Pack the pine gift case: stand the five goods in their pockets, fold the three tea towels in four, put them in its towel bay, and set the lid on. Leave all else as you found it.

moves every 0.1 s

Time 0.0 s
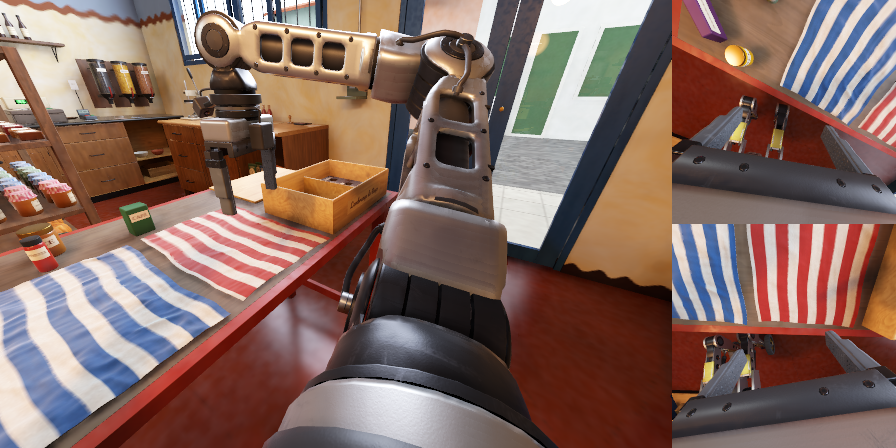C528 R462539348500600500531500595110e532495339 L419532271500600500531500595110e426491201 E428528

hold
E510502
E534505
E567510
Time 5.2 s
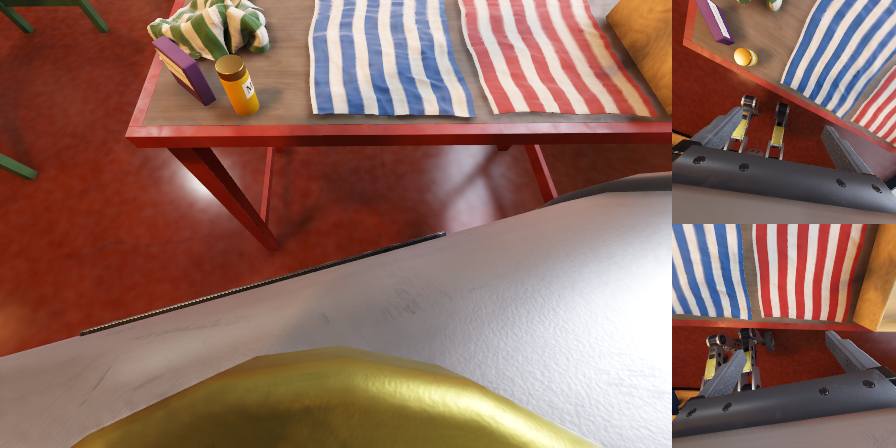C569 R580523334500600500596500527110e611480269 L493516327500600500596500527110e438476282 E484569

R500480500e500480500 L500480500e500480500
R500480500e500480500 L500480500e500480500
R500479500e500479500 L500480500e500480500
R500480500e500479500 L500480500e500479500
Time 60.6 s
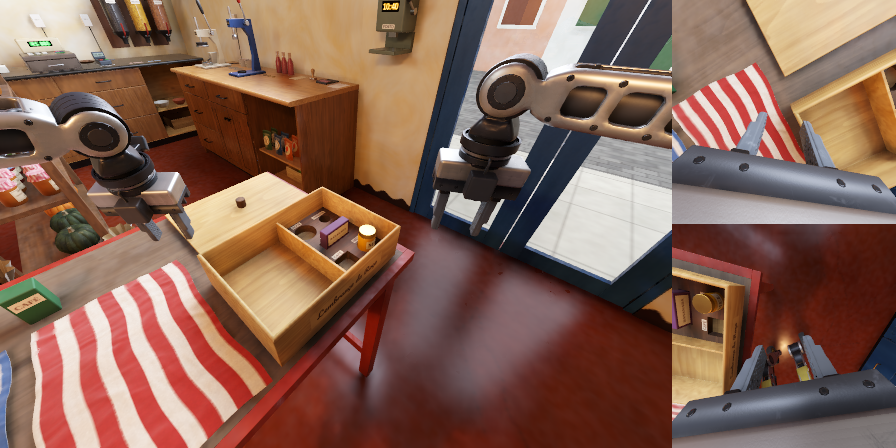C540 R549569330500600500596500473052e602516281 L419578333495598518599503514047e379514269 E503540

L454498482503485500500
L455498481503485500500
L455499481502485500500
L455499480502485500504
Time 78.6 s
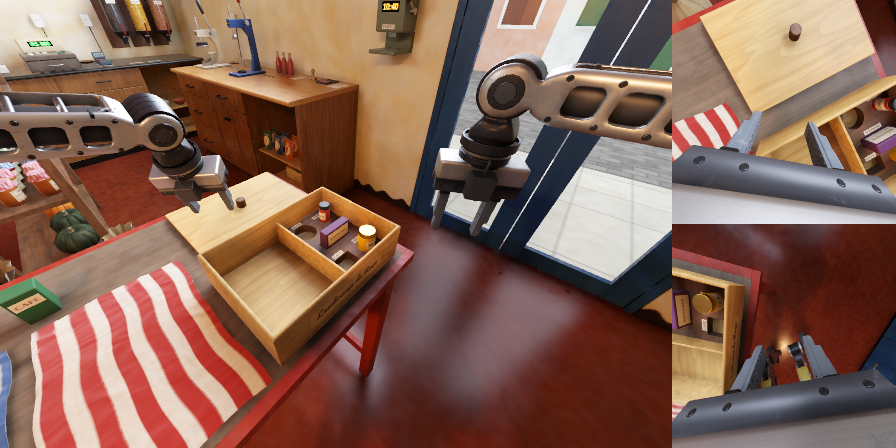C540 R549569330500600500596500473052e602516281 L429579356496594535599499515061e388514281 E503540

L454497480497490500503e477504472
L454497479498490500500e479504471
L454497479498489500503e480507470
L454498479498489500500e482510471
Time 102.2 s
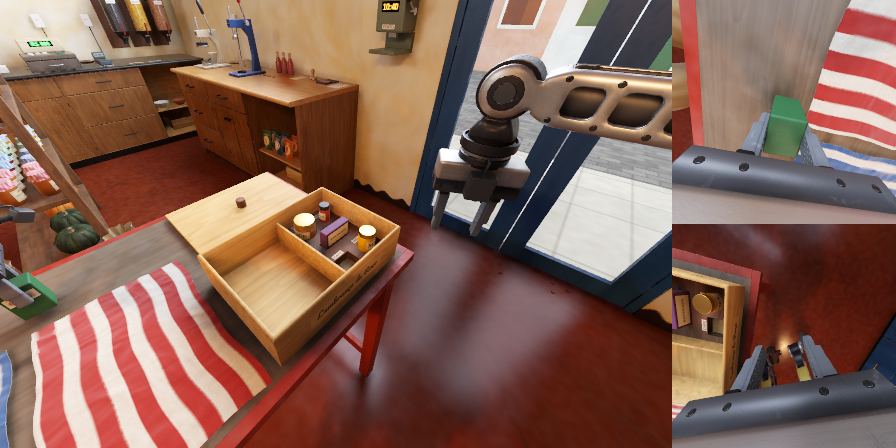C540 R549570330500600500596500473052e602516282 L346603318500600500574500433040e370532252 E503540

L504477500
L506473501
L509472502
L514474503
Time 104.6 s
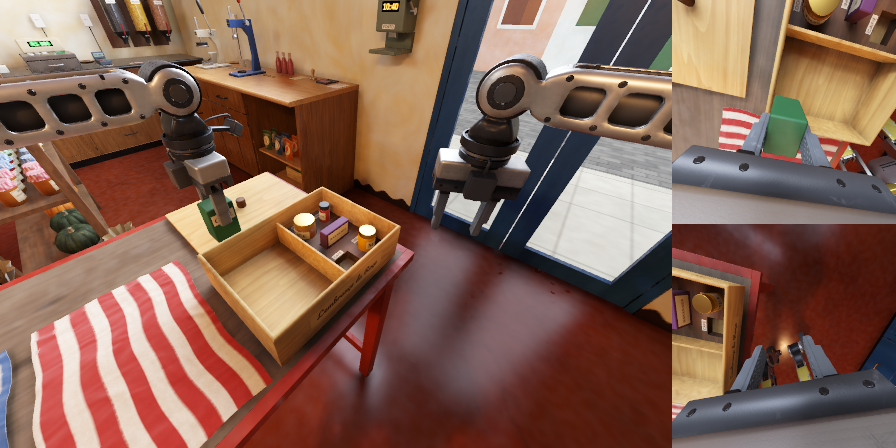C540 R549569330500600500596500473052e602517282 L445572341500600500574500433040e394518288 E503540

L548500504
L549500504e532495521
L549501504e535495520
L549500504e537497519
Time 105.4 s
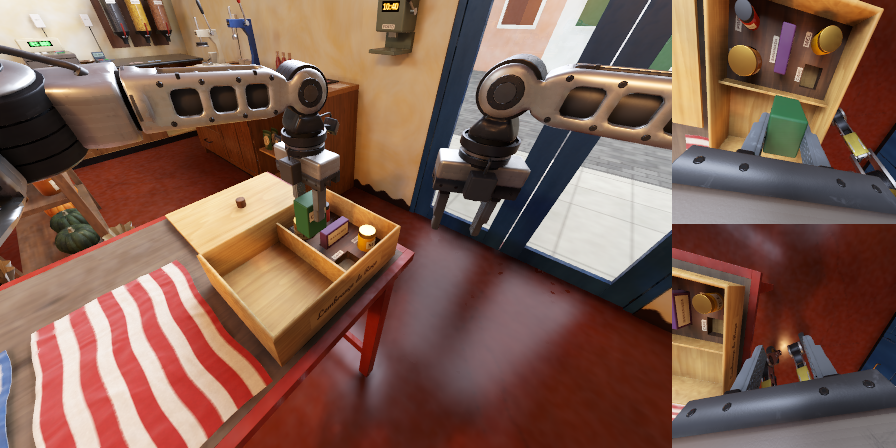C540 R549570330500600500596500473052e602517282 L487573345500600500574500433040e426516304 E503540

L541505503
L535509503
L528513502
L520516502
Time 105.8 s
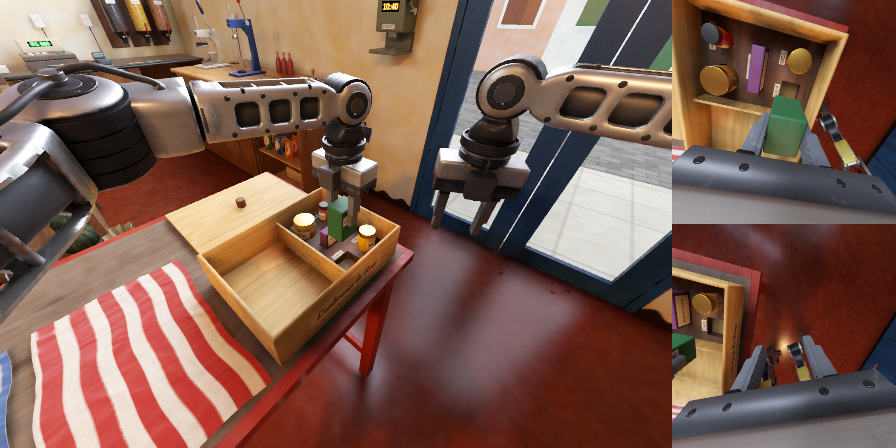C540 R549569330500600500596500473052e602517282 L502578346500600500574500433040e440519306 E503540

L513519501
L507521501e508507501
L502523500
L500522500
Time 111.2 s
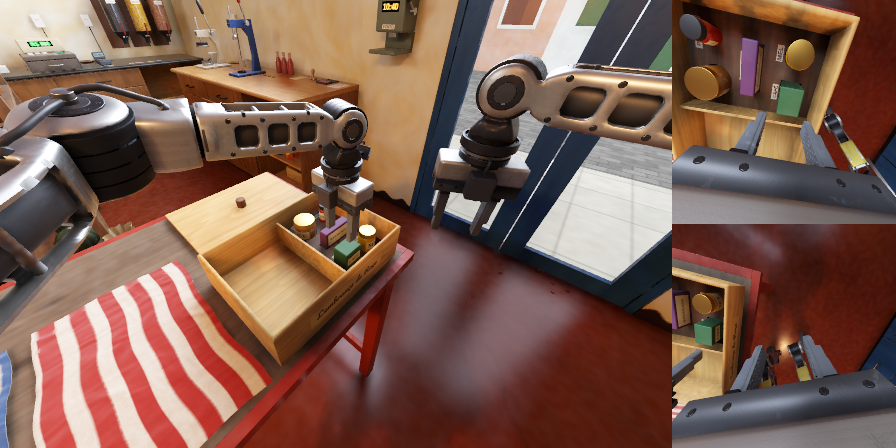C540 R549570330500600500596500473052e602517282 L499584344500600500570500429049e438523307 E503540

L475482492500507500500e473487496
L469485490500509500500e468487494
L465487489500509500500
L464488488500510500500
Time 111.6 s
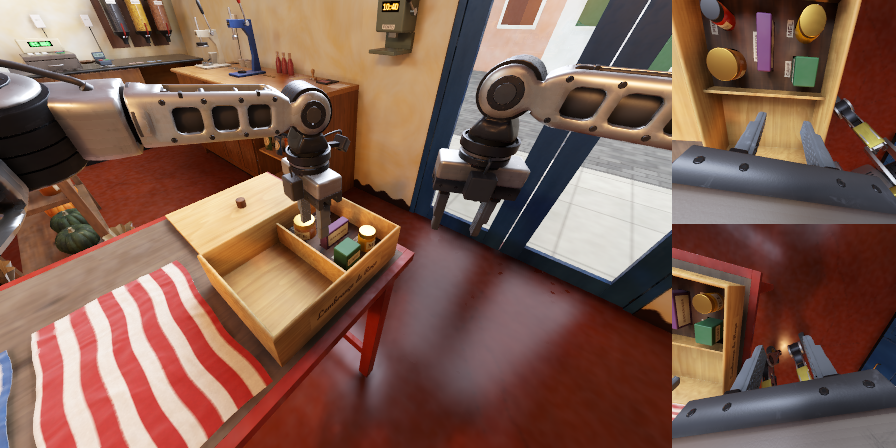C540 R549570330500600500596500473052e602517281 L485577340501600501560500420049e424518304 E503540

L465489489499510501500
L468491490499509501500
L473492491500507500500
L478493493500506500500
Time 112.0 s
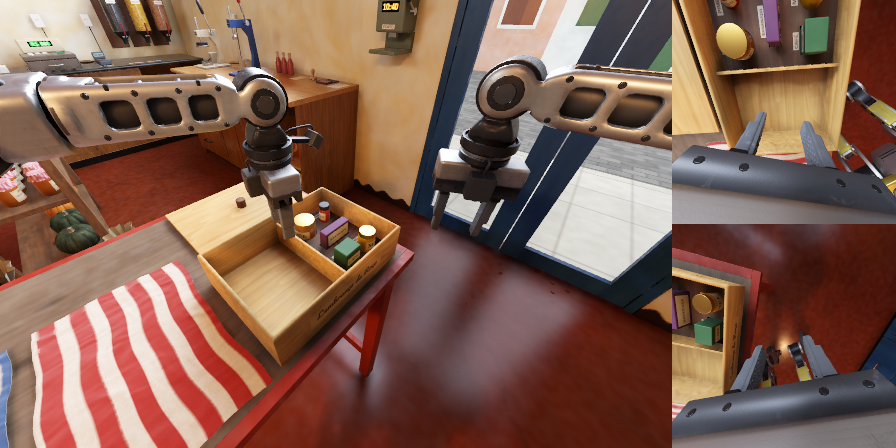C540 R549570330500600500596500473052e602517282 L472573335500600500550500413049e411517299 E503540

L484495495500505500500
L490497497499503500500
L494499498
L498500499500500501500
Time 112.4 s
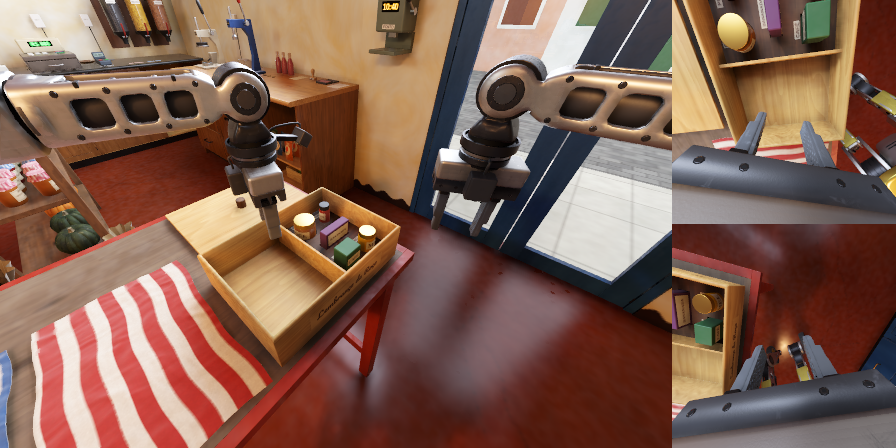C540 R549570330500600500596500473052e602517282 L468572334500600500546500411049e406517296 E503540

hold
L500500500
hold
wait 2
B499500505
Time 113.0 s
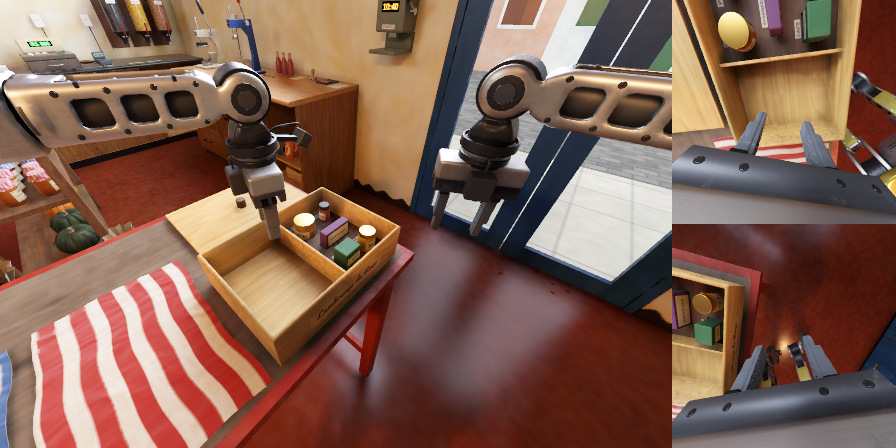C540 R549570330500600500596500473052e602517282 L468572334500600500546500411049e406517296 E503540

B499500515
B500500526
B501500536
R499500501 L499500500 B500500545
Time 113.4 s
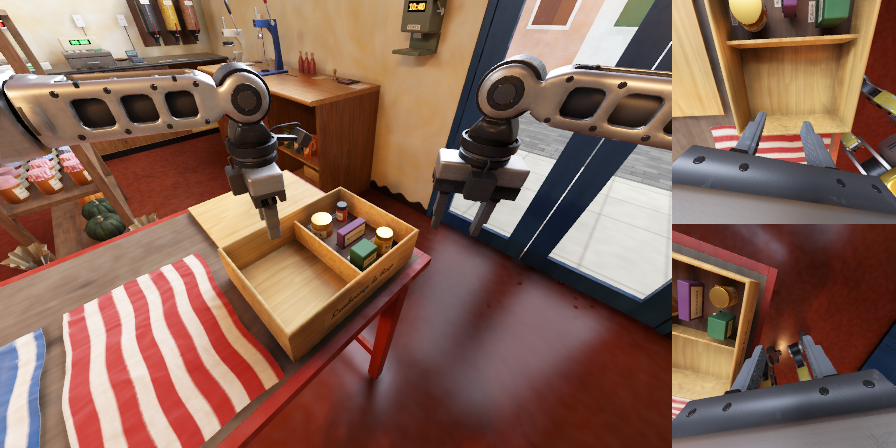C540 R549570330500600500596500473052e603517280 L468572334500600500546500411049e408517298 E503540

B500500554
B500500561
R499500500 B500500567
B500500572
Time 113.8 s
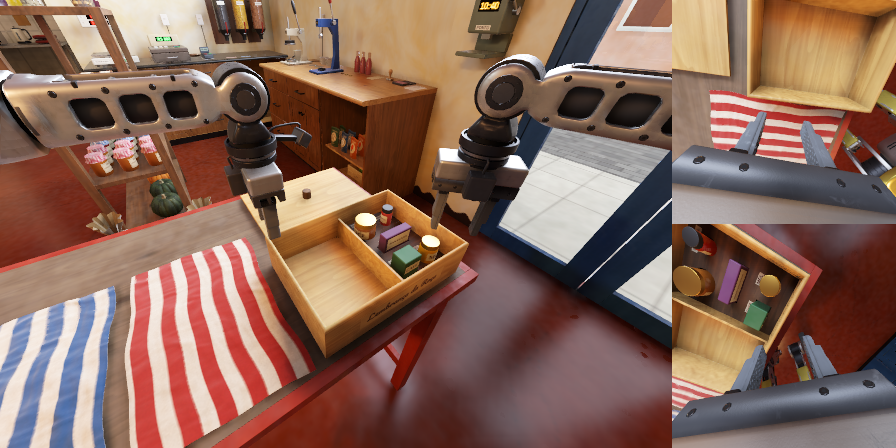C540 R548570330500600500596500473052e604517279 L468572334500600500546500411049e408517299 E503540

L499500500 B500500576
B500500578
B500500578
R500500500 B500500577
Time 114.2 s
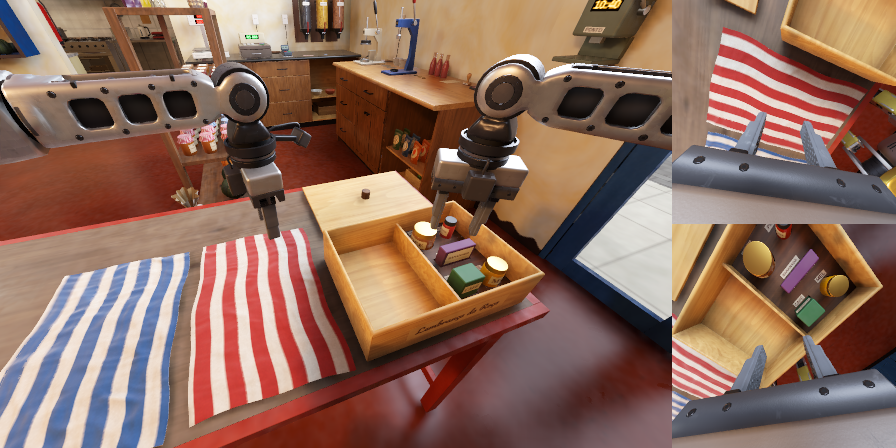C540 R548570330500600500596500473052e604517279 L467572334500600500546500411049e408517299 E503540

B500500575
B500500572
B500500567
B500500560
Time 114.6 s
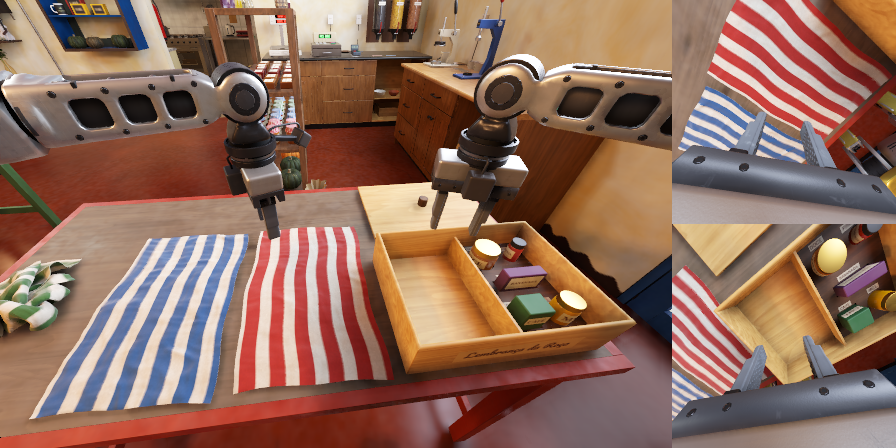C540 R548570330500600500596500473052e602517282 L467572334500600500546500411049e406517296 E503540

B500500552
L501500500 B500500544
R501500500 B500500535
B500500524
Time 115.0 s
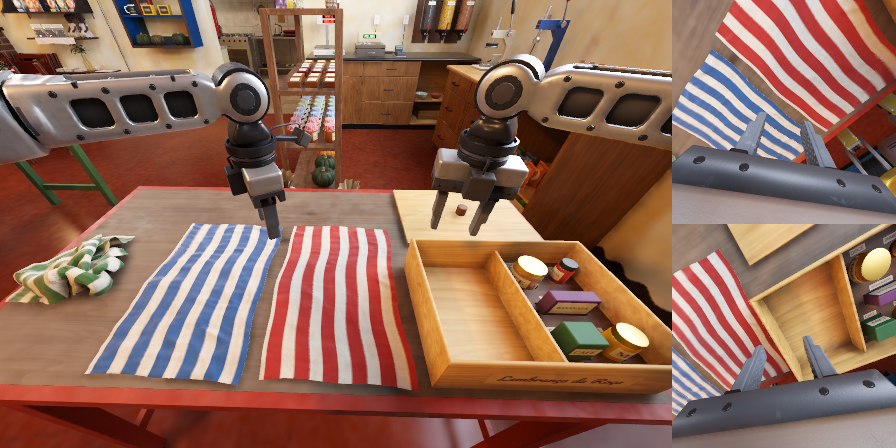C540 R548570330500600500596500473052e603517281 L468572334500600500546500411049e407517297 E503540

R501500499 L501500500 B500500513
R502500499 B503500505
L501500500 B514500500
B528500499
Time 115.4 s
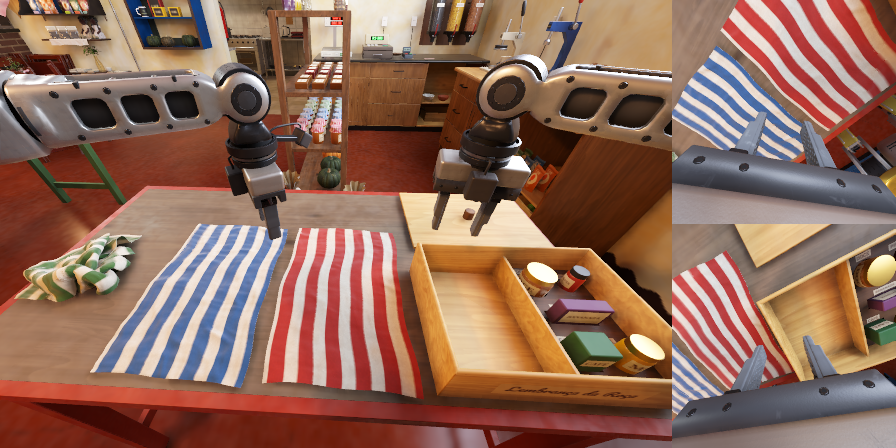C540 R549569330500600500596500473052e602517281 L468572334500600500546501411049e406517296 E503540

B536500499
B532500500
B518500500
hold
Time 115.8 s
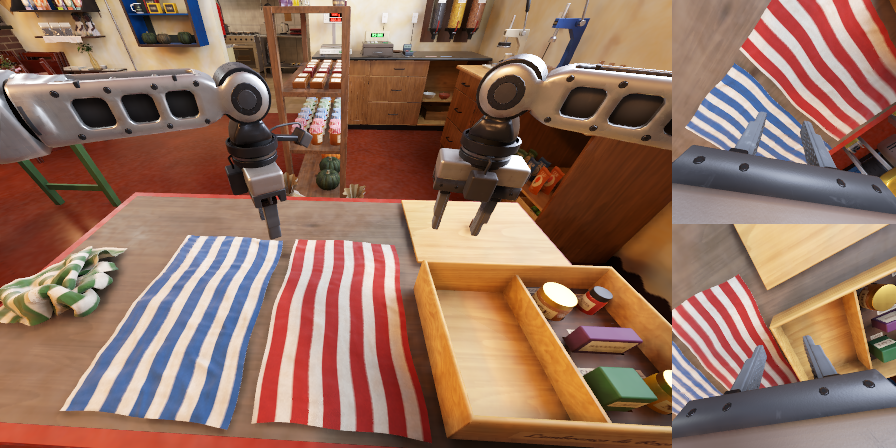C541 R549570329500600500596500473052e602517281 L468572334500600500546500411049e406517296 E503540

hold
hold
hold
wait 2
E499504
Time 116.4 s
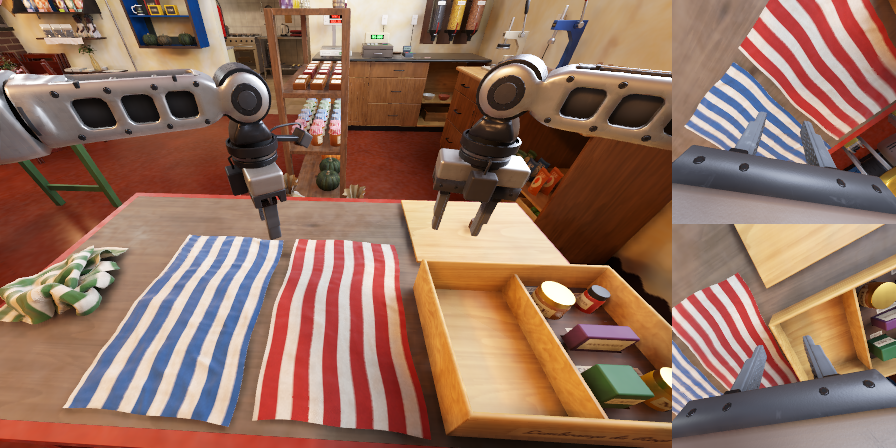C540 R549570330500600500596500473052e602517282 L468572334500600500546500411049e406517297 E503540

E495521
E491543
E488557
E490550
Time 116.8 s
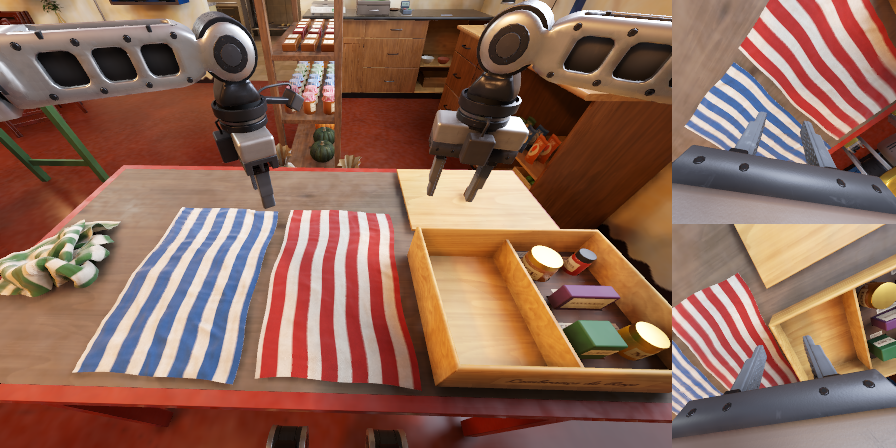C548 R546567333500600500597500476052e601514287 L465569335500600500549500413049e404514295 E501548

hold
hold
hold
hold
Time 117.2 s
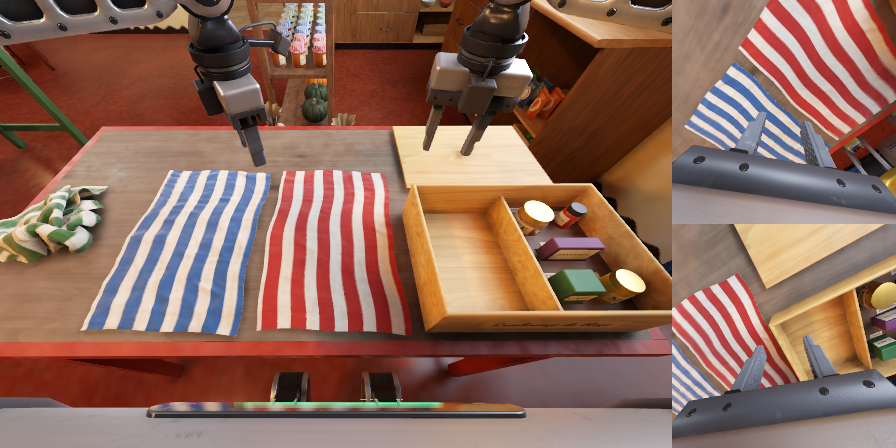C555 R543564336500600500598500478052e599511290 L462567336500600500551500414049e403512295 E500554

hold
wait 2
R499501501500499500500 L500501501
R499502501500497500500 L500502501500501500500
R498503502500495500500 L501503502500502500500
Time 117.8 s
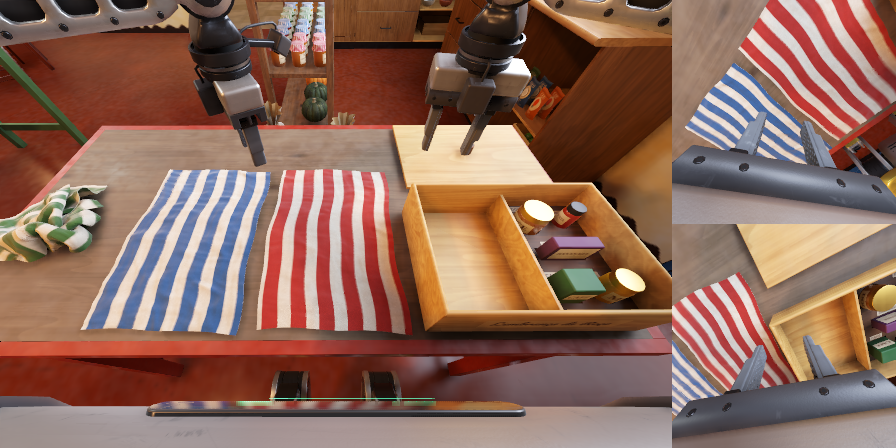C555 R543565336500600500598500481052e599512291 L462567336500600500550500413049e403512295 E500554

R497504504500493500500 L501504504500502500500
R497506505500491500500 L501505506500503500500
R496507506500489500497 L501507506500503500500
R495508507500486500500 L502508507500504500500
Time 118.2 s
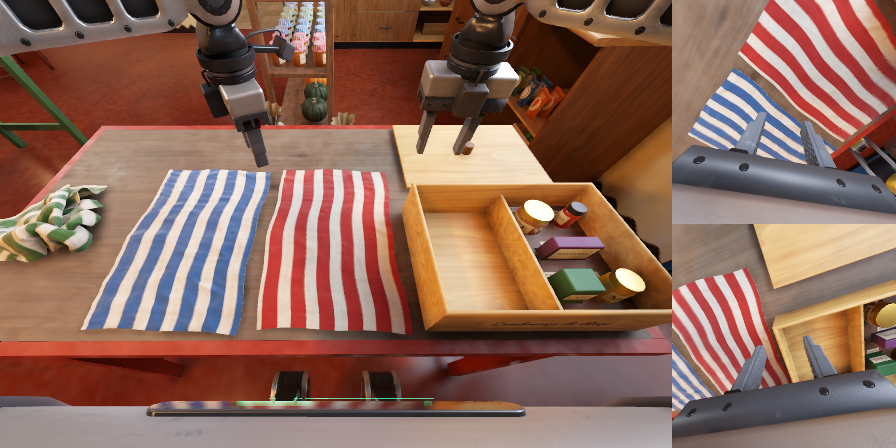C555 R541568338500600500600500496049e597513292 L463570338500600500546500411049e404513296 E500554

R494509508500485500500 L502509508500504500500
R494510508500485500500 L502509508500504500500
R495510508500485500500 L501508508500505500500
R495509508501484500500 L501508509500505500500
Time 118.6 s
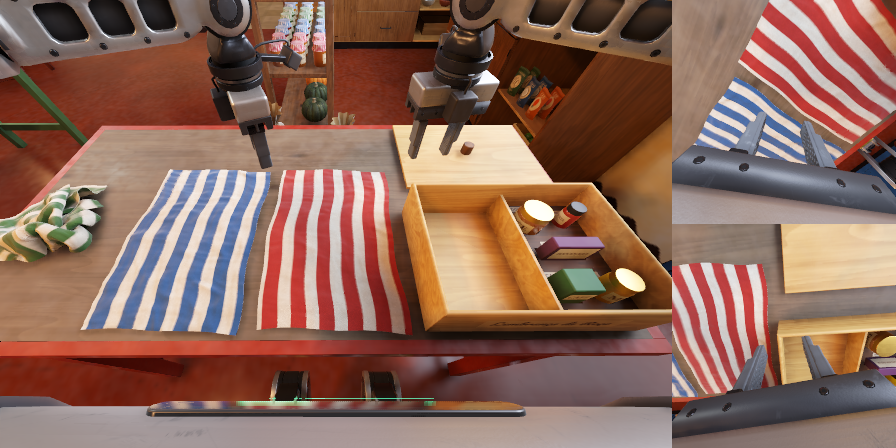C555 R539572342500600500598500520049e594516295 L463574342500600500540500408049e406515298 E500554

R494509508501484500500 L502509508500505500497
R494510508500485500500 L502509508500504500497
R494510508500485500500 L502509509501504500500
R495509508500485500500e492502505 L502509508501505500500
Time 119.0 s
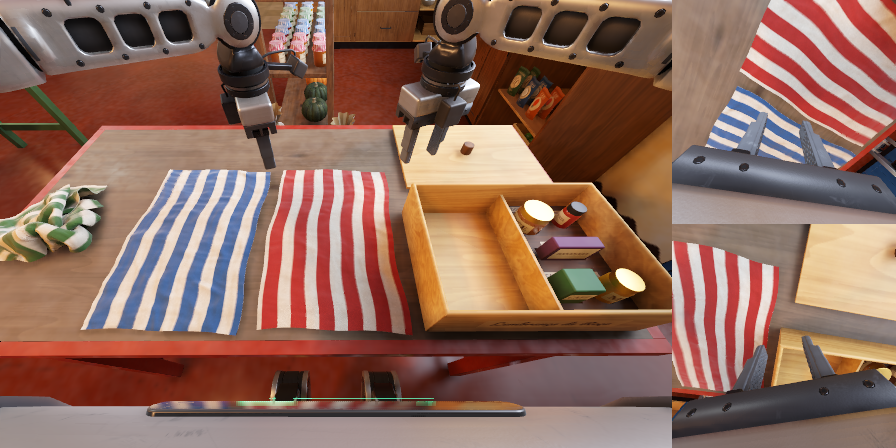C555 R536576345500600500591500542049e591518297 L464578346499600500533500406046e409518300 E500554

R495509507500485500497e493501504 L502509508500505500500
R494509508500484500500 L502509508500504500500
R495510508500484500500 L502509508500504500500
R494510508500485500500 L501509508500505500500
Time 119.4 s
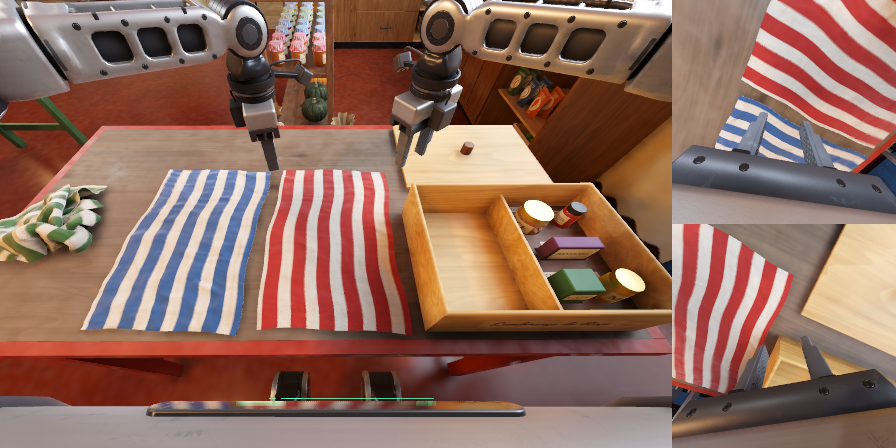C555 R534580349500600500578500563046e587520300 L465582349499600500527500404046e412520301 E500554

R494510508500485500500 L501509508500505500500
R494510508500485500500 L502509509500504500500
R495509508501485500500 L502509509500504500500
R495510508501484500500 L502509508500505500500
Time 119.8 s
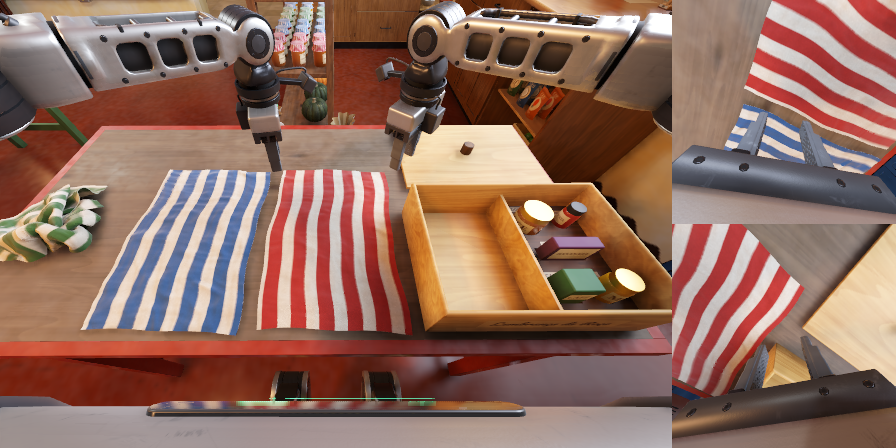C555 R532584352500600500564500577046e583523302 L466585353499600500521500402046e415522303 E500554

R495509508500484500497 L502509508500505500497
R494510507500485500500 L501509508500504500500
R494510507500485500500 L501509508500504499500
R494509508500485500500 L502508508501505499500
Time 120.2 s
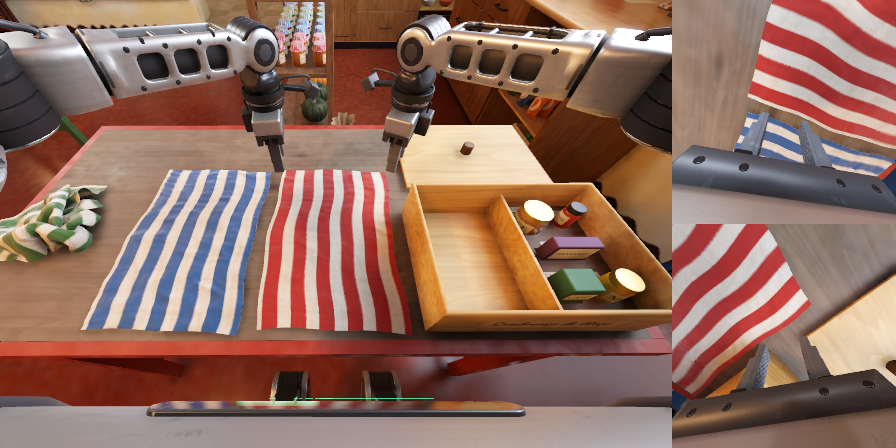C555 R529589355500600500541500591043e579525303 L466590357500600499513499401043e418525304 E500554

R495509508500485500500e488502505 L502508509501505500500
R495510508500485500500 L502509508500505500500
R495509508501485500500 L502510508500504500500
R494510508500485500500 L501510508500504500500
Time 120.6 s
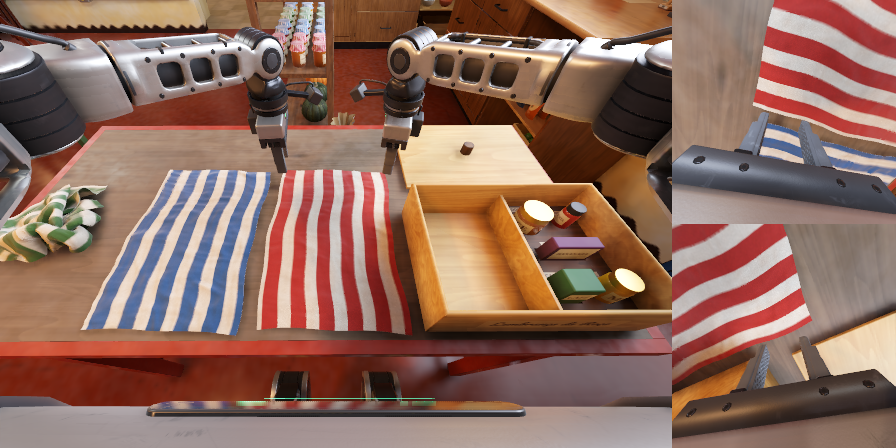C555 R527593359500600500519500598043e574527305 L467594360500600500506500400043e422528305 E500554

R495511508500487500500 L502510508500504500500
R496513507500489500500 L501512508500503500500
R497515506501491500500 L501514507500503500500
R497516505500493500500 L501516506
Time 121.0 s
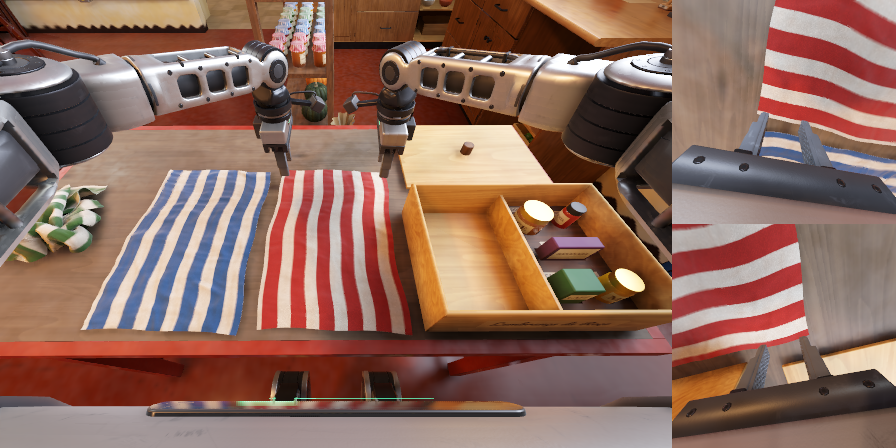C555 R525599362500600500503500600043e570531306 L468600363500600499501499400043e426531306 E500554

R498517505500495500500 L501517505501501500500
R499517505 L500517504e506506501
R500517504 L500517503
R500515503 L500514503
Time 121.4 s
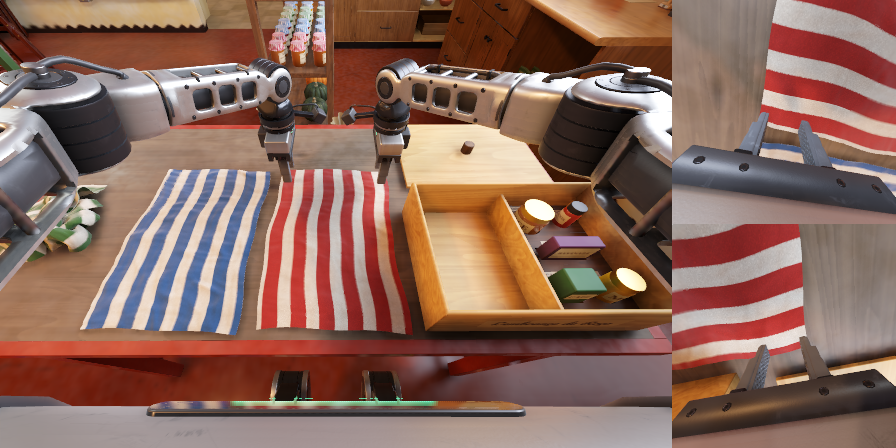C555 R525606364500600500500500600043e566535306 L468606365500600500501500400043e429534306 E500554

R500513502 L499513502
R500510501 L500510502
R500508501 L501508501
R500505500 L500505500
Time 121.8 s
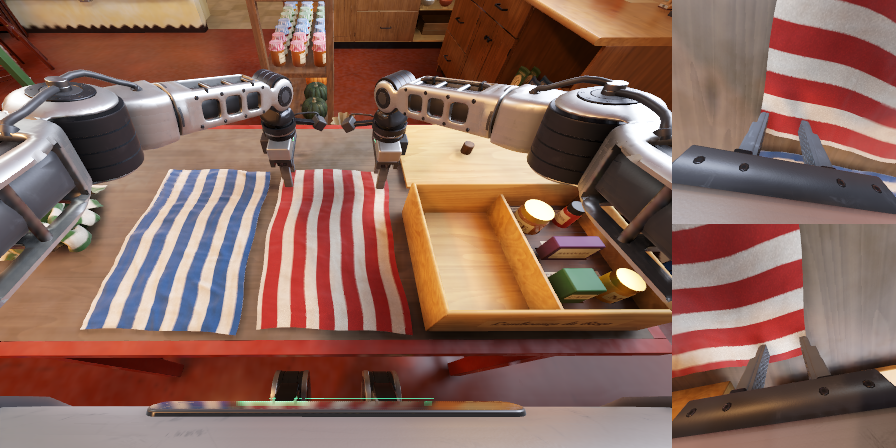C555 R525611364500600500500500600043e564538306 L468611366500600500501500400043e431537306 E500554

R500503500 L500503500
R500502500 L500502500
hold
R500500500500500500497
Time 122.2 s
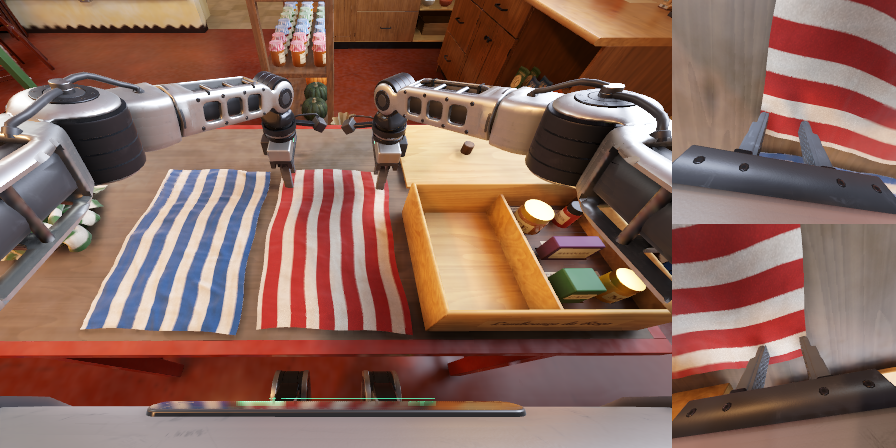C555 R525611364500600500500500600043e564538306 L468611366500600500501500400043e432538306 E500554

hold
hold
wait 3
R500501501 L500502500
R500501500500500500495 L500502500500500500493
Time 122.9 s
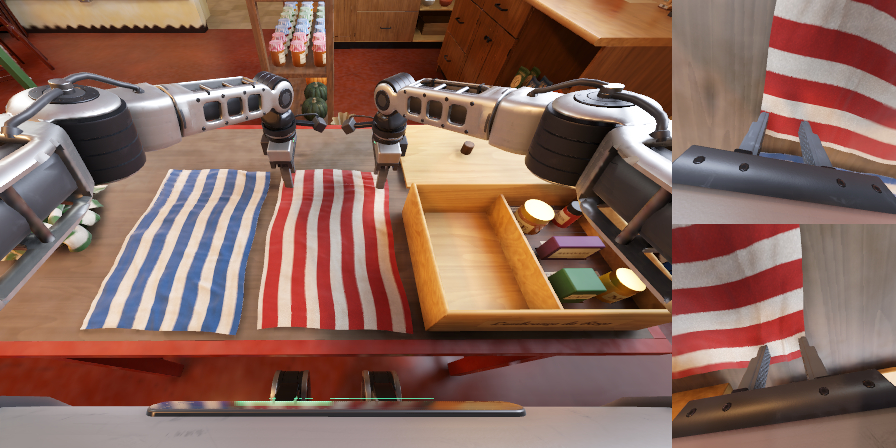C555 R525611364500600500500500600040e564539306 L468611366500600500501500400040e432538306 E500554

L500502499
R500501498500500500495 L500502498499500500494
R500501498 L500502497
R500501498500500500495 L500502497500500500496
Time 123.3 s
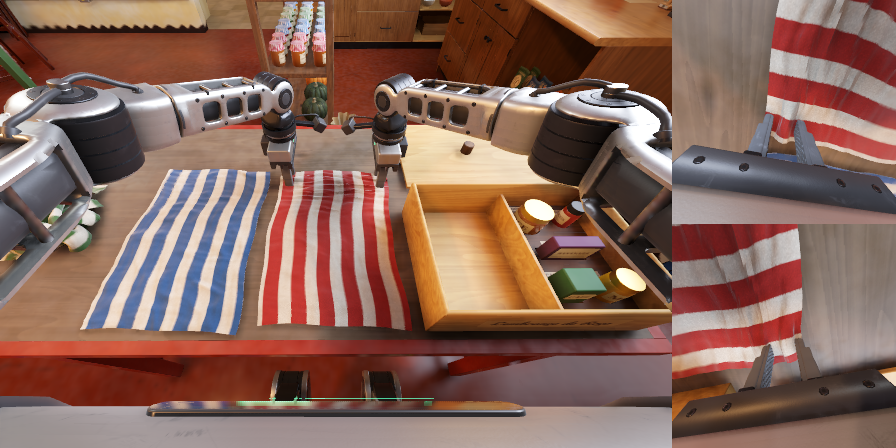C555 R525611364500600500500500600025e564538306 L468611365500600500501500400026e431538306 E500554

R500501497e503496500 L499502497
R500501497500500500495 L499502497500500500494
L500502497
R500501498500500500495 L500502497499500500496
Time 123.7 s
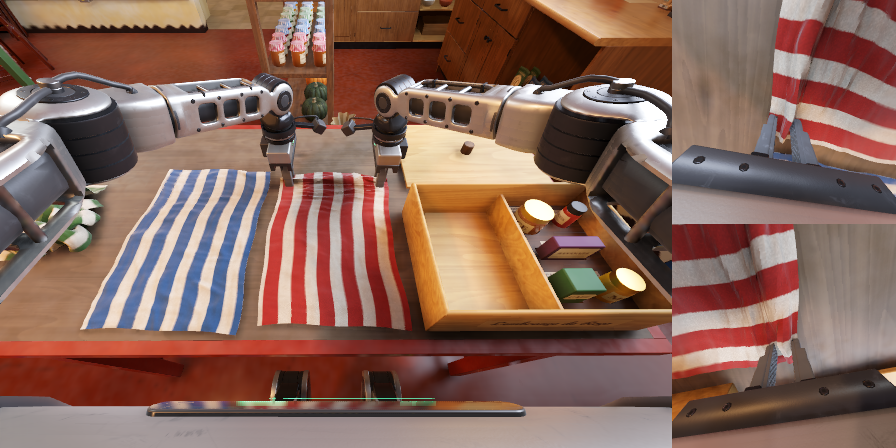C555 R525611363500600500500500600015e565537306 L468611364500600500501500400016e430537306 E500554

R500501497 L500502497
R501501497499500500495 L500502497500501500494
L500502497
R500501498500500500497 L500502497499500500497
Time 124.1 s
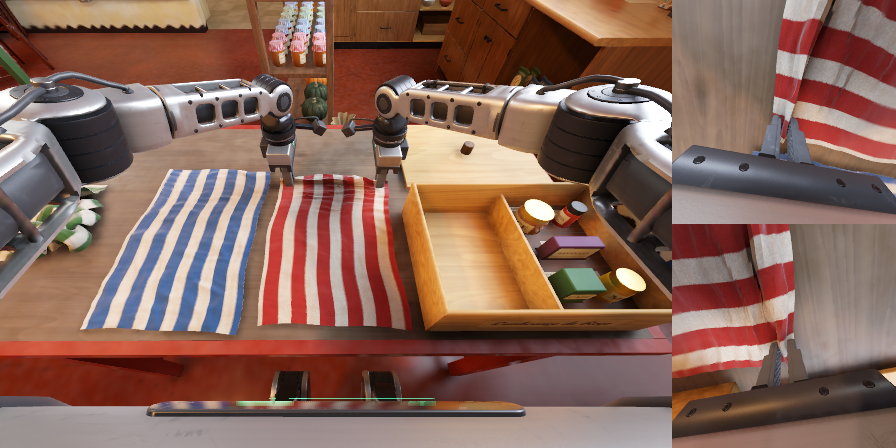C555 R525611362500600500500500600006e566537306 L468611363500600500500500400005e428537306 E500554

R500501496 L500502496
R500501495500500500497 L500502495500500500497
R500501496 L499502495
L499502498
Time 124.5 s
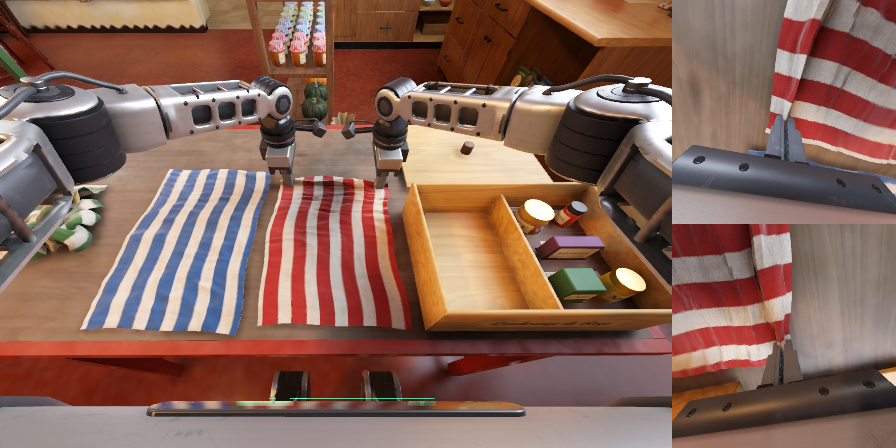C555 R525611360500600500500500600002e568537306 L468611361500600500500500400002e427537305 E500554

hold
hold
R500501500500500500504 L500502500499500500504
hold
hold
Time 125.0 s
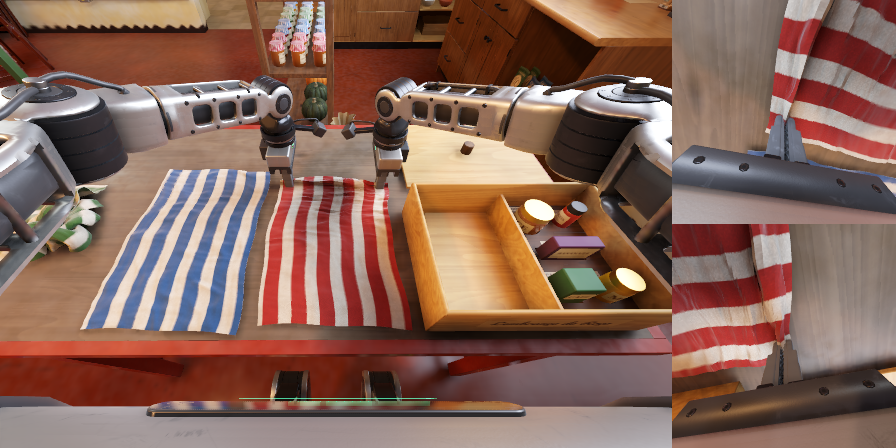C555 R525611360500600500500500600002e569537306 L468611361500600500500500400002e427537305 E500554

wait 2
R500499499 L499500499
R500497498 L499498497
R500493496 L500494495
R500489493 L500489493
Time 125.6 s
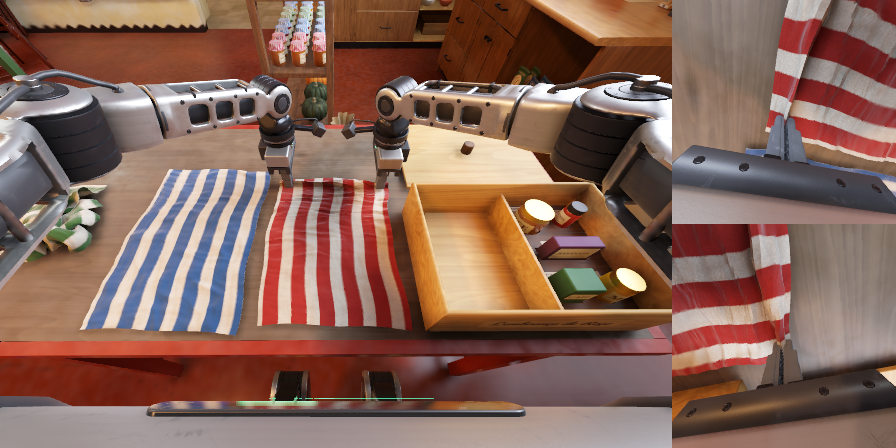C555 R525610359500600500500500600002e570536305 L468610360500600499500499400002e425536305 E500554

R500485491 L500485491
R500483489 L500482489e489486499
R500480486 L500480486500500500500
R500478484 L500479484
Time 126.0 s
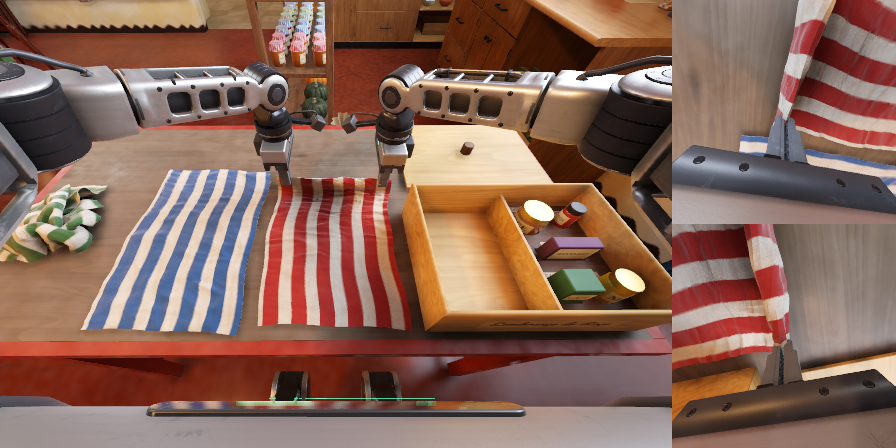C555 R525603354500600501500499600002e575532304 L468603355500600500500500400002e420531304 E500554

R500479482 L500479482
R500479482 L501479482
R501480481 L501479482
R500480481 L500480480
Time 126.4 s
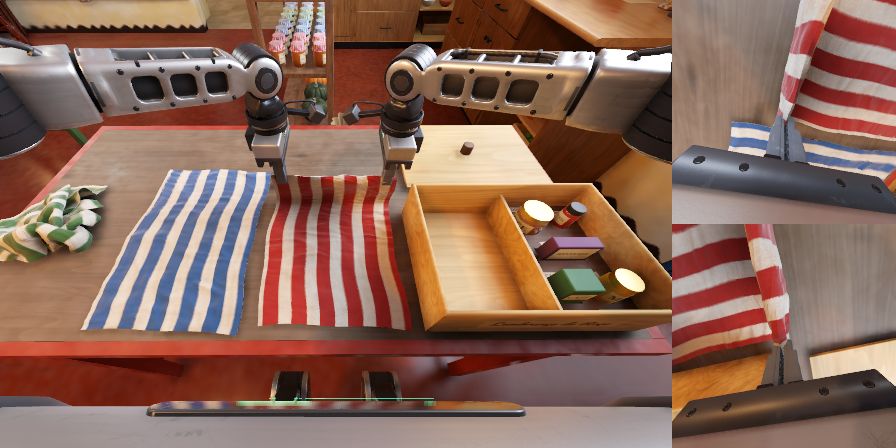C555 R525594346500600501500499600002e582527302 L468594347500600500500500400002e413526302 E500554

R500481479e511487495 L500481480e493494498
R500482479 L500482479e490487495
R501483479 L500483478
R500484477 L500484477
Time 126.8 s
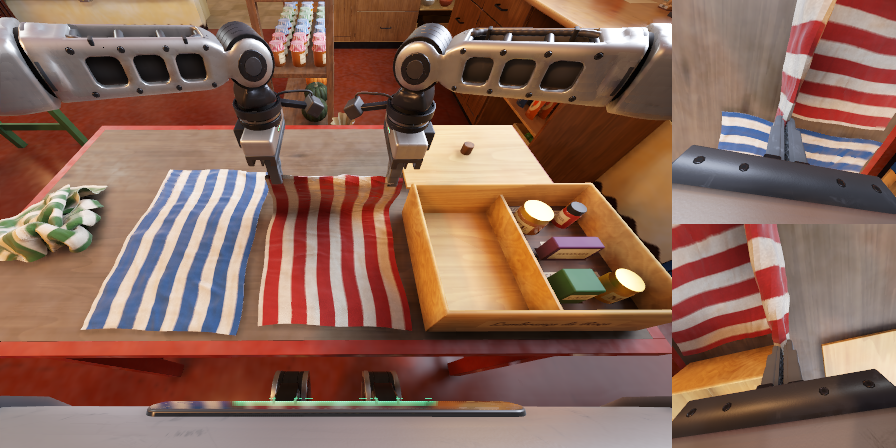C555 R525586337500600501500499600002e587522300 L468585338500600500500500400002e408521299 E500554

R500487476 L500487476
R500491476 L500490476
R500495476 L501495476
R500498476 L500499476
